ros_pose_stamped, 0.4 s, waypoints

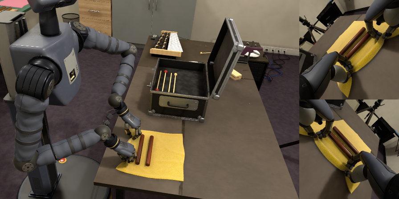R 366 -81 626, 1 0 -100, 97 22 2, 3, tips 17 41 122, 23 60 124, 6 59 124, -10 41 57, -22 41 51. L 374 88 626, 2 -1 -100, -96 30 -2, 1, tips 17 -42 122, 23 -59 124, 6 -57 123, -10 -41 57, -22 -41 52. Base. Camera 477 -980 1608, -2 82 -57, 100 7 6
right_pose: {position: {x: 0.3664, y: -0.0811, z: 0.6260}, orientation: {x: 0.623, y: 0.782, z: 0.006, w: 0.004}}
right_gripper: {position: 0.0033}
right_thumb: {thumb_x: 0.0169, thumb_y: 0.0413, thumb_z: 0.1215}
right_index: {index_x: 0.0228, index_y: 0.0601, index_z: 0.1240}
right_middle: {middle_x: 0.0061, middle_y: 0.0593, middle_z: 0.1238}
right_ring: {ring_x: -0.0098, ring_y: 0.0413, ring_z: 0.0566}
right_little: {little_x: -0.0218, little_y: 0.0410, little_z: 0.0514}
left_pose: {position: {x: 0.3739, y: 0.0878, z: 0.6259}, orientation: {x: -0.594, y: 0.805, z: -0.008, w: 0.004}}
left_gripper: {position: 0.0013}
left_thumb: {thumb_x: 0.0167, thumb_y: -0.0420, thumb_z: 0.1216}
left_index: {index_x: 0.0229, index_y: -0.0592, index_z: 0.1243}
left_middle: {middle_x: 0.0062, middle_y: -0.0574, middle_z: 0.1234}
left_ring: {ring_x: -0.0100, ring_y: -0.0411, ring_z: 0.0568}
left_little: {little_x: -0.0216, little_y: -0.0410, little_z: 0.0517}
base: {forward: 0.0000, left: 0.0000, turn_left: 0.000}

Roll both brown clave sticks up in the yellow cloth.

right_pose: {position: {x: 0.3702, y: -0.0819, z: 0.6327}, orientation: {x: 0.624, y: 0.781, z: 0.006, w: 0.004}}
right_gripper: {position: 0.0000}
right_thumb: {thumb_x: 0.0159, thumb_y: 0.0464, thumb_z: 0.1199}
right_index: {index_x: 0.0229, index_y: 0.0556, index_z: 0.1236}
right_middle: {middle_x: 0.0062, middle_y: 0.0541, middle_z: 0.1220}
right_ring: {ring_x: -0.0098, ring_y: 0.0426, ring_z: 0.0558}
right_little: {little_x: -0.0216, little_y: 0.0414, little_z: 0.0510}
left_pose: {position: {x: 0.3775, y: 0.0880, z: 0.6325}, orientation: {x: -0.594, y: 0.805, z: -0.007, w: 0.004}}
left_gripper: {position: 0.0000}
left_thumb: {thumb_x: 0.0167, thumb_y: -0.0476, thumb_z: 0.1197}
left_index: {index_x: 0.0229, index_y: -0.0543, index_z: 0.1234}
left_middle: {middle_x: 0.0062, middle_y: -0.0540, middle_z: 0.1224}
left_ring: {ring_x: -0.0100, ring_y: -0.0426, ring_z: 0.0558}
left_little: {little_x: -0.0214, little_y: -0.0414, little_z: 0.0513}
base: {forward: 0.0001, left: 0.0000, turn_left: 0.000}
